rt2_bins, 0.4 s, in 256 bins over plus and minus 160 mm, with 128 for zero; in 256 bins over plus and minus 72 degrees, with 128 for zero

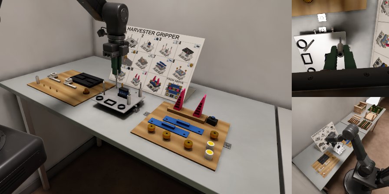R 563 -146 112, 0 0 -100, 98 -22 0, 13. Base. Camera -116 -477 399, 85 24 -47, 31 -95 7

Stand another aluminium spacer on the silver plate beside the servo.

0 128 128 120 128 128 128 255 128 128 128
